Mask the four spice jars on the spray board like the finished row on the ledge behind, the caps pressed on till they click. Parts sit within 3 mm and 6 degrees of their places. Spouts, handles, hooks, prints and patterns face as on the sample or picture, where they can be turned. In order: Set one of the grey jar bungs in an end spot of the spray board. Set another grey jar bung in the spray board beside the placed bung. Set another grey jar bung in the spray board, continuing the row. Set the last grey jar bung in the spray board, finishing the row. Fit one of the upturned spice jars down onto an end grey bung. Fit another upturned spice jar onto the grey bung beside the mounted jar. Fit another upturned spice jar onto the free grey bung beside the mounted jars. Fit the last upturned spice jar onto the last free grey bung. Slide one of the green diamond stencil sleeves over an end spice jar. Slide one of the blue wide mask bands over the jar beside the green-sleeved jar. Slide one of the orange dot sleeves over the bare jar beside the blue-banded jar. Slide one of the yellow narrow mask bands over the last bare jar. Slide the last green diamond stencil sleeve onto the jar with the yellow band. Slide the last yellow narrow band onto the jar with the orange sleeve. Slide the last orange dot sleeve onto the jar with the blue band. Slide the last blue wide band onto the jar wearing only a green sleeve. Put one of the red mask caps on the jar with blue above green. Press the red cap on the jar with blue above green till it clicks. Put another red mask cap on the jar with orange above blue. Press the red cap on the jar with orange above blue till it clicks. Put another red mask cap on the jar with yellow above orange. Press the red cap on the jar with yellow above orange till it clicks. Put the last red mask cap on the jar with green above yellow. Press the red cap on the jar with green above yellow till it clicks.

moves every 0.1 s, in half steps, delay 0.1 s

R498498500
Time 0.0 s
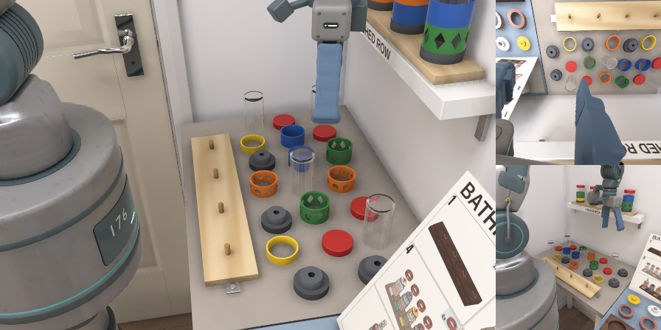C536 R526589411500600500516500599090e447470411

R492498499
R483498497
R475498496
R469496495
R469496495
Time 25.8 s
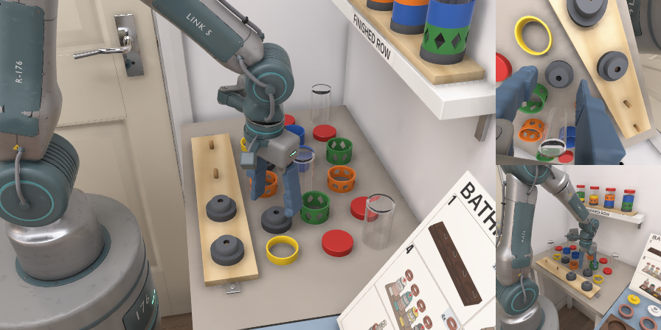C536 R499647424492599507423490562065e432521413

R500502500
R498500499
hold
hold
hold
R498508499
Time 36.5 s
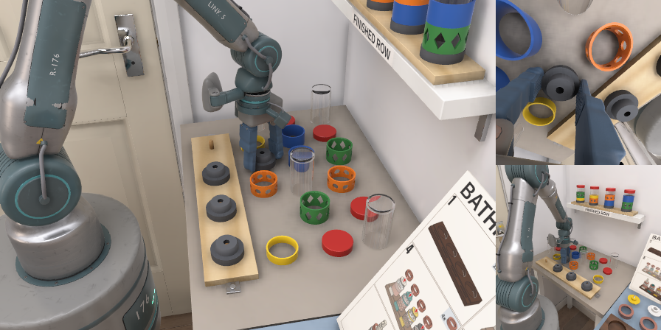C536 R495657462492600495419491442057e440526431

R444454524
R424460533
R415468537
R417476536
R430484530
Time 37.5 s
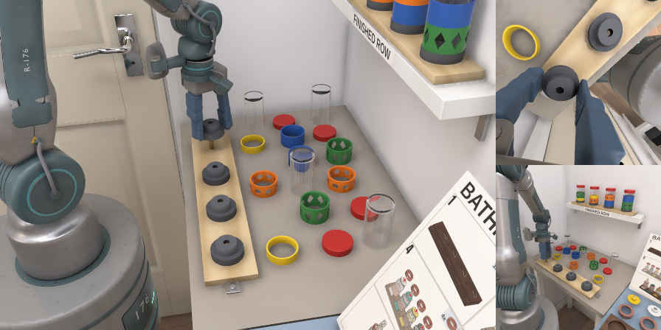C536 R467644475492600495419491441057e421520426

hold
R498498500
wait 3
R498506500
R496514499
R496518499
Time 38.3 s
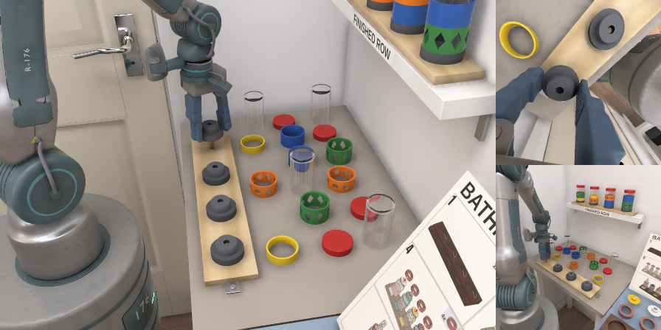C536 R466646475492600495419491442057e421520427

R498516498
R498516498
R498518498
R496520499
R498520500
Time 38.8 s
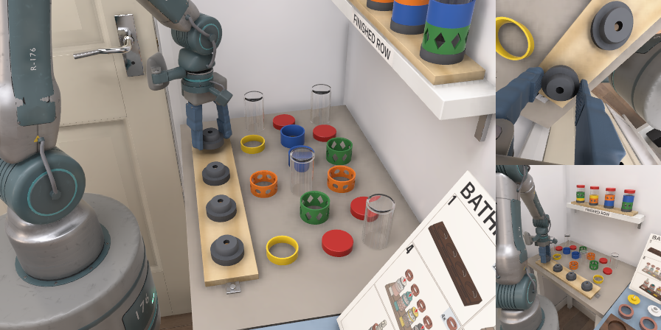C536 R466651475492600495419491442057e424521430

R498514498
R498506498
hold
hold
R498500500498500500510
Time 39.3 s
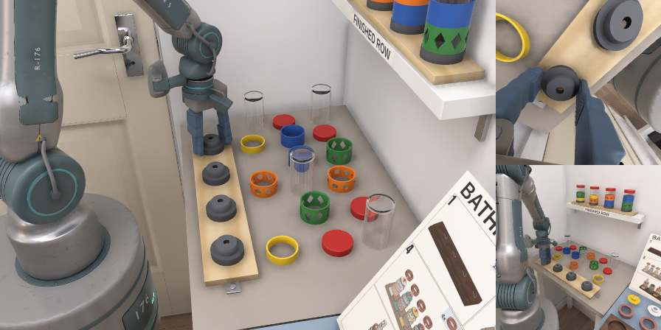C536 R466655475492600495419491442057e426522432

R498498500498500500508
hold
R498498498
hold
hold
hold
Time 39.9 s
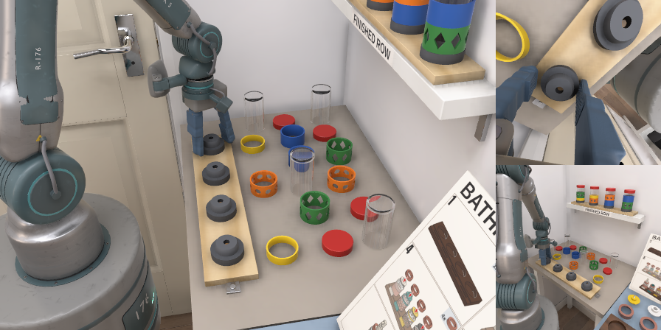C536 R466655475492600494419490442065e426522432

hold
R496496497
R495492495
R495484495
R498472498
R502452502
R507434507502498500492
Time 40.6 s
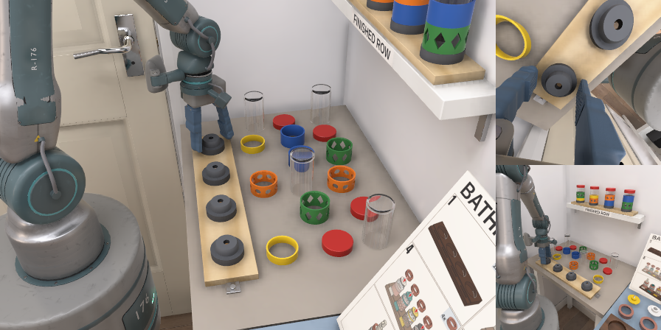C536 R466651475492600494419490442065e424521430

R525428524502492498500
R544432541503488496500
R558448557503484496500
R566462561503480497500
R569476564504480495500
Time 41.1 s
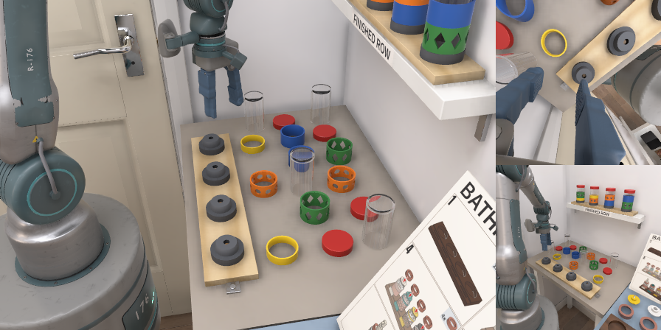C536 R476634485495600496426493434057e422520428

R566482560504482495500
R553488550505484496500
R542492538505488496500
R527498524502492497500
R514502514
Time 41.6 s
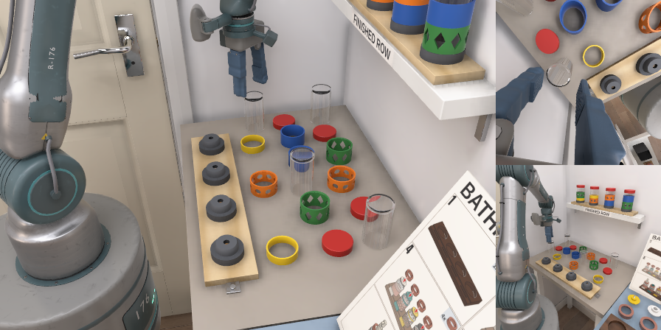C536 R491631499498600498436498423057e432525438

R505504507501498499500
hold
R499498499
hold
hold
R497508497
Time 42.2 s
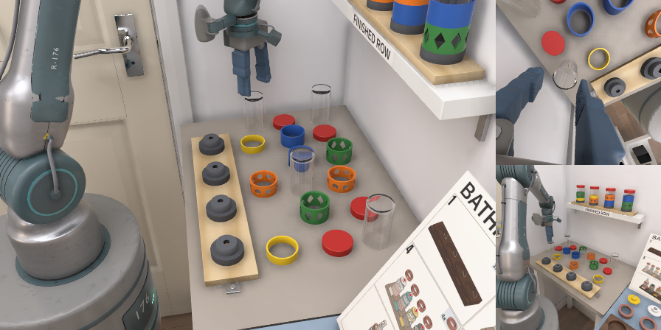C536 R493632500499600499437498422057e434526440

R497520497
R499530499
R500534500
R499538499
R499536499
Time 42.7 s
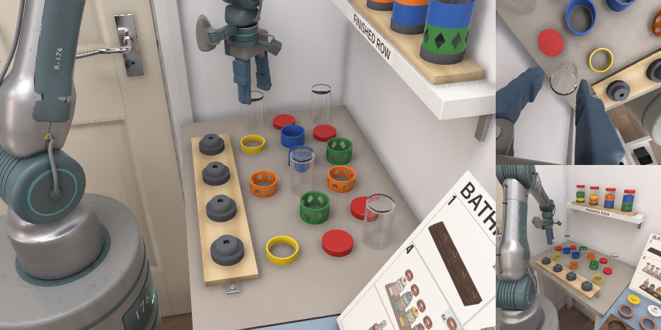C536 R493638500499600499437498422057e436527442

R497530500
R497520500
R499510499
R499504499501500499479
hold
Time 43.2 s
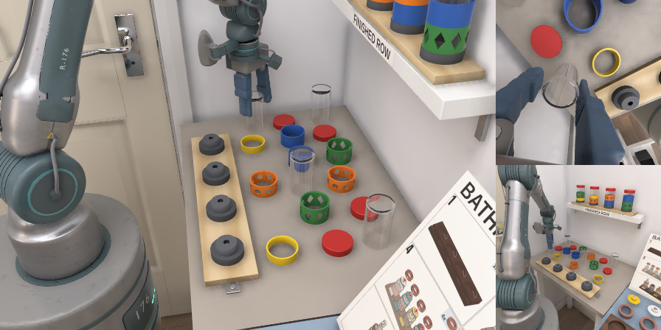C536 R493646500499600499437498422057e438529444

R500496500500500500500
R500496500
hold
hold
hold
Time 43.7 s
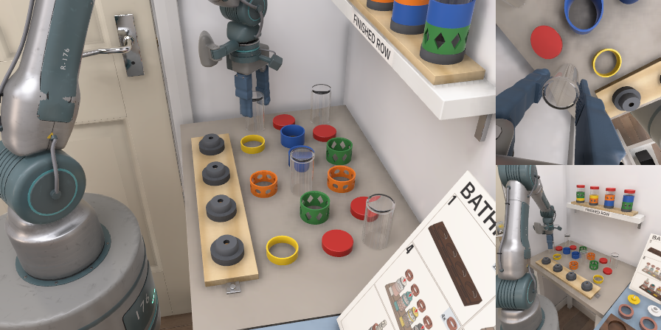C536 R493646501499600499437498422047e439529445

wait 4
R497496497
hold
hold
hold
R499484499
R496472496
R484458485500504500500
R467450471500510500500
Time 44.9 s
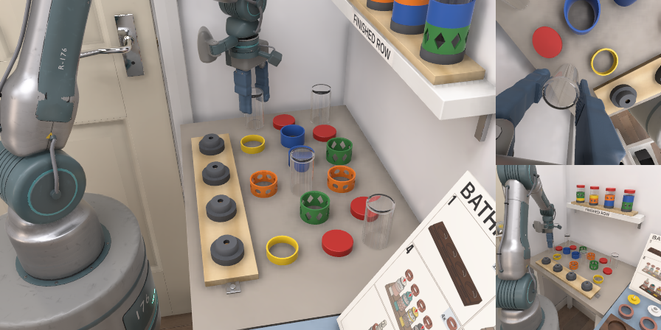C536 R493643500499600499437498423047e437528443

R448450450500516500500
R432458435500518500500
R426466430500520500500
R426472432500520500500
R436480442499518502500
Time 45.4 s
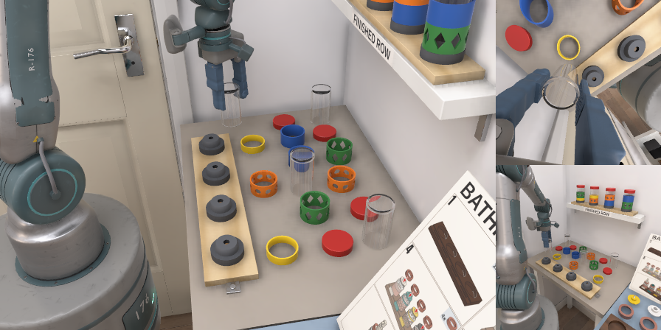C536 R477632485499600500425499433047e423520428

R449488452499514502500
R466498468499510502500
R479502481499506502500
R489504491
hold
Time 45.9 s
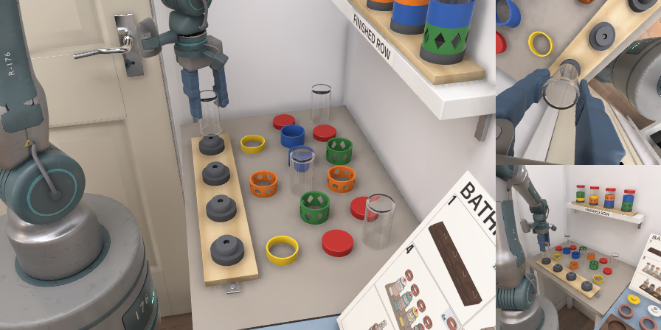C536 R468631476499600499419498441047e413518418

R496500498
hold
hold
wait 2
R498504499
R496512498501500498500
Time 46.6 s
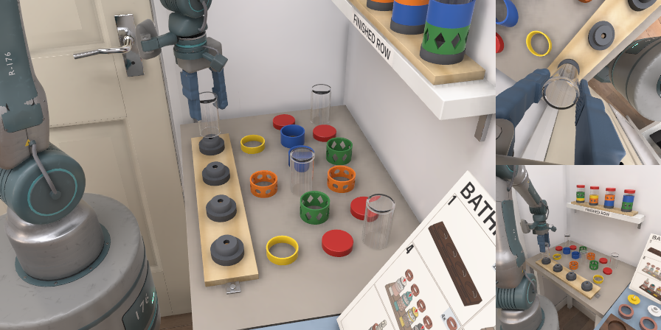C536 R467632476498600499419498441047e413518418

R496516498
R497516498
R498516496
R498516499
R498516499499502502500
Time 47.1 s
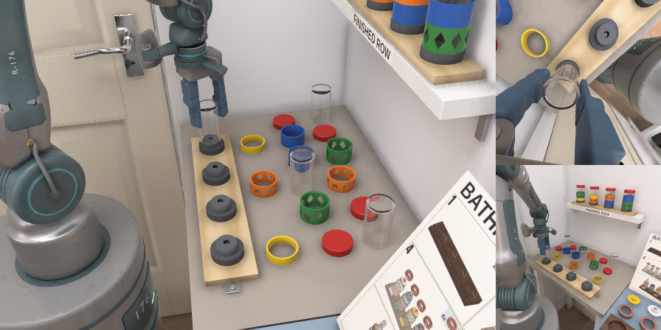C536 R467636476499600499419498441047e414518420

R497520498498500503500
R496526495497500505500
R496526495497500505500
R496526495
R496528495493500508500
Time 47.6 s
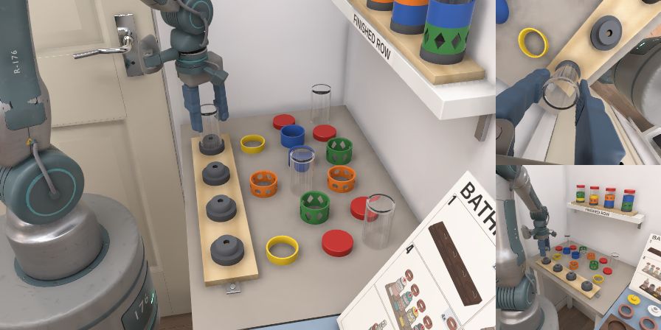C536 R467639476499600500419499441048e416518422

hold
hold
R496526495495500509500
hold
hold
R496512495497500505500
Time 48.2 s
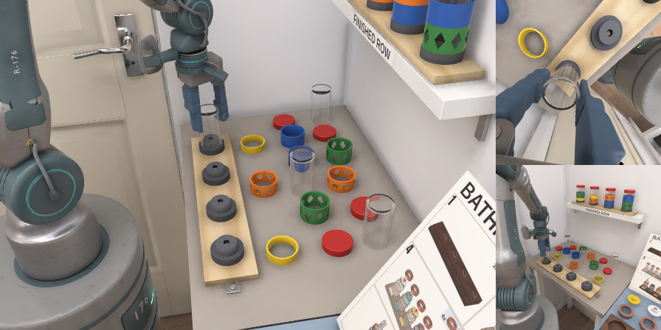C536 R467640476499600500419499442047e416519422

R498502496499500502510
R496500495
R497498498
R497496498
R497496498500500500500
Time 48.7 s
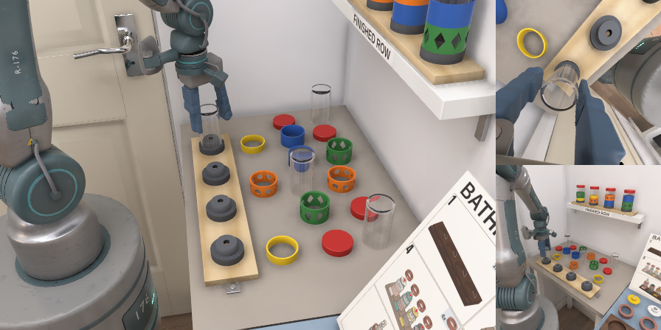C536 R467640476499600500419499442058e416519421

hold
hold
R497496498
R496492495
R496484495
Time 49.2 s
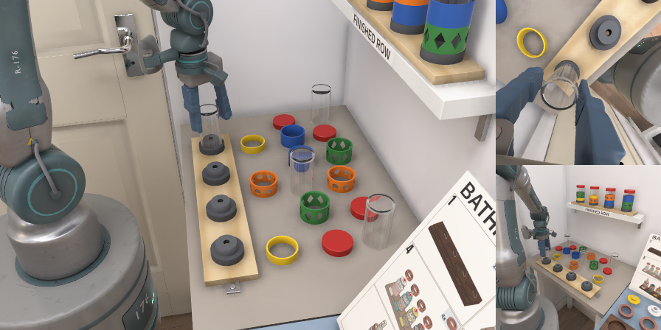C536 R467639476498600499419498442058e416518421

R497472498
R498450499
R498434499
R503440502
R509458508
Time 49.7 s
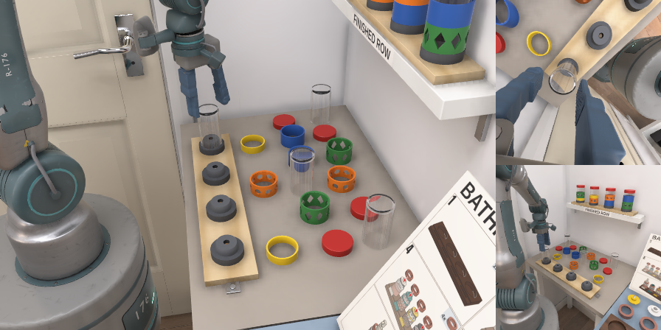C536 R467628475499600500419499442058e411518416

R521484515501500498500
R527504518502500497500
R523516516
R512516511
R505514503
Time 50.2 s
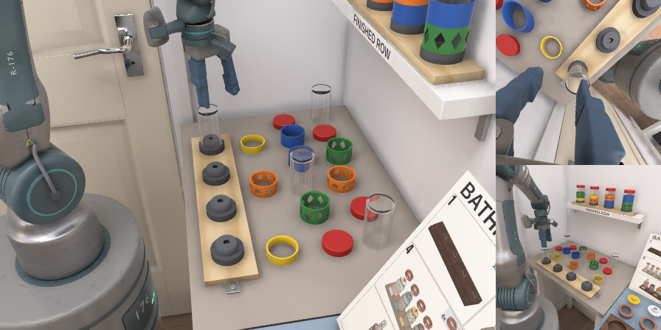C536 R472627480500600500419500442058e414518419

R500512500501500498500
R497518498
R497522498
R497530498
R497534498
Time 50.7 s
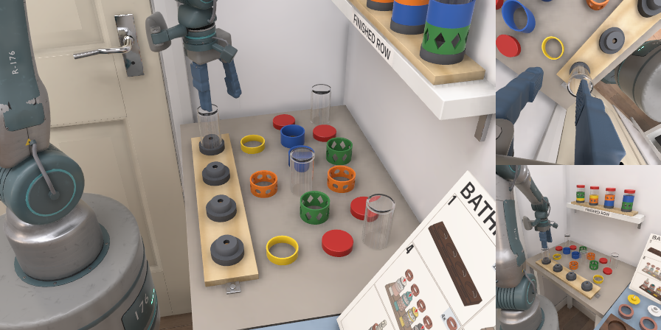C536 R473629480501600501419501442058e415518421

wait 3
R497514498
R497496498
R500484500500502500500
R506474502503506500500
R525474510507516505500
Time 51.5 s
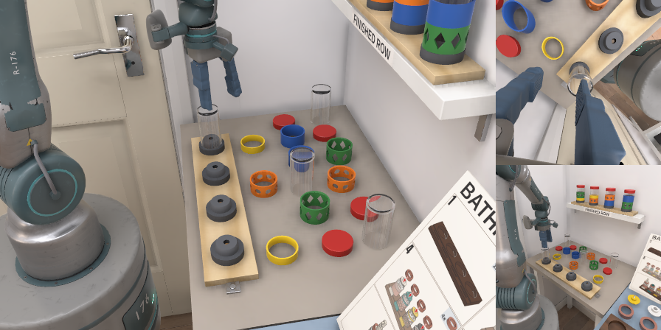C536 R473628480500600500419500442058e415518420

R543478518510526507500
R555488521512532508500
R556494522513536505500
R555498523514536503500
R556500524513534504500
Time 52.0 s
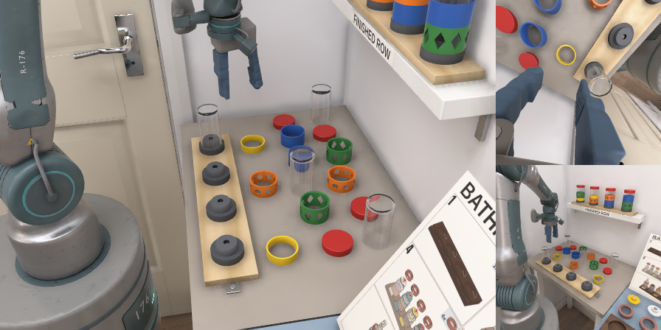C536 R485624485496599509407500463058e421520424

R559502523514534503500
R560504524514534502500
R561504521513534499500
R559506524514536499500
R559508524516536498500
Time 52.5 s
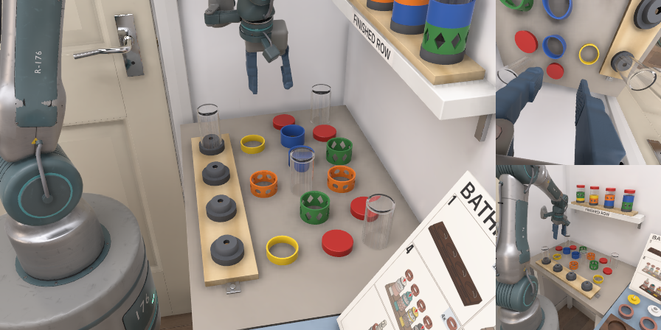C536 R501625492497597523400499494058e431522428

R563508523515534497500
R563510522514534497500
R560514523514534496500
R556518521514532495500
R550520518512528496500
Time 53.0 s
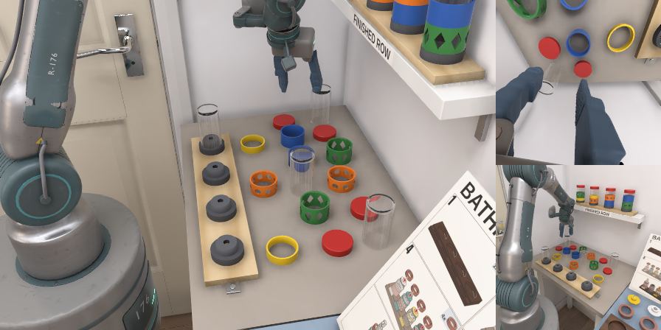C536 R518629498508594534403498526058e440526432

R531520511507518496500
R516518506505510496500
R504510501
R500504500
R497498499
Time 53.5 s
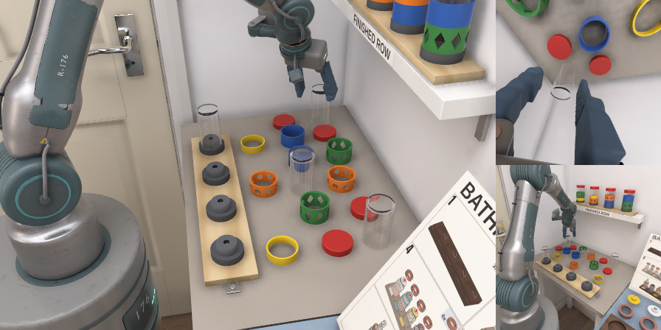C536 R526634501515591538409498540058e445529434

hold
hold
R502504506
R505510515
R508516523
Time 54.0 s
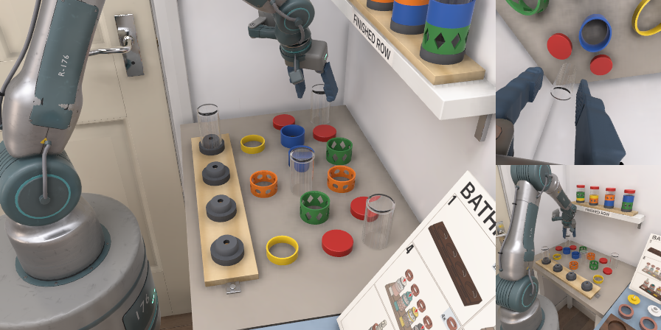C536 R527635502515591538408498540058e446529435

R509518526
R511518530
R513520529
R514520529
R512518528
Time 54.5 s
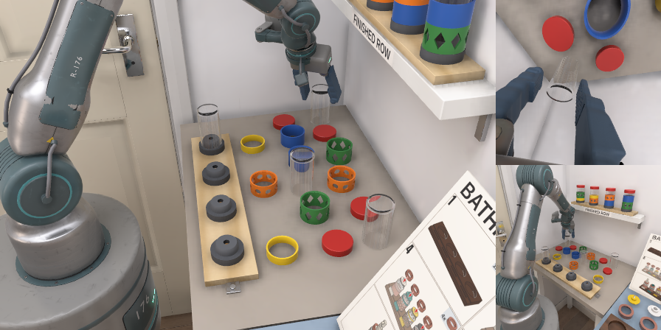C536 R530641510515591538408498540058e451533440

R508514523
R505508515
R503502508
R501498502500500500478
R499498498
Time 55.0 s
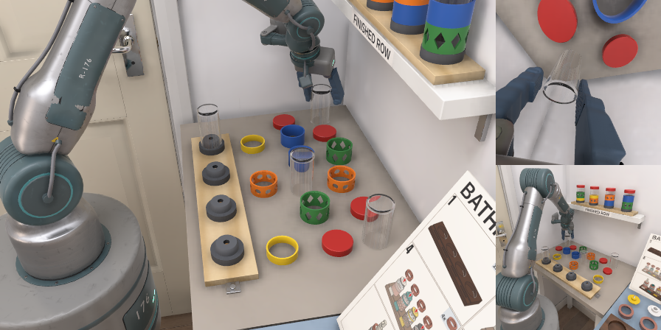C536 R533644515515591538408498540058e455537444

R501498497
hold
hold
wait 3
R497486499
R494472496
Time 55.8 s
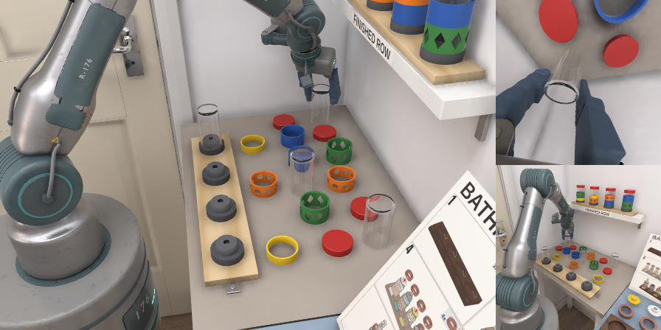C536 R533644515515591538408498540047e455537444

R481460483502496499500
R465456465501492497500
R444460445500488500500
R426464432498484501500
R420470425498480501500
